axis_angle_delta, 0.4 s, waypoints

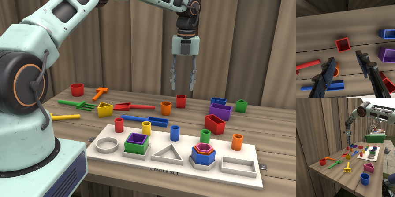R 629 -236 866, -1 0 -100, 14 -99 0, 54. Base. Camera -315 -345 1202, 89 23 -39, 26 -97 1

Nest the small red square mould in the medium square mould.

position: 2.3 0.6 -1.3; rotation: 0.06 -0.58 0.81 1.1
base: 0.0 0.0 0.0
